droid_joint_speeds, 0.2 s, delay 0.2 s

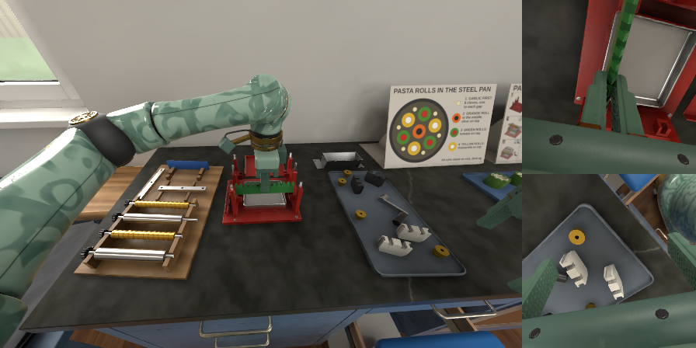R joints 104 76 -77 122 148 -131 20, 391 -351 1057, 1 0 -100, -96 26 -1, 110. L joints 102 22 -82 94 136 -123 39, 493 74 1030, 0 0 -100, 97 25 0, 7. Torso joints 293. Base. Head 12 39. Camera 168 17 1339, 76 16 -63, 20 -98 0

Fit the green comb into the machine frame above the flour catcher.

[0.00, 0.00, 0.00, 0.01, 0.00, 0.00, 0.01, 0.00, -0.07, 0.00, 0.03, -0.07, -0.02, 0.03, -0.08, 1.00, 0.000, 0.000, 0.000, 0.00, 0.00, 0.00]
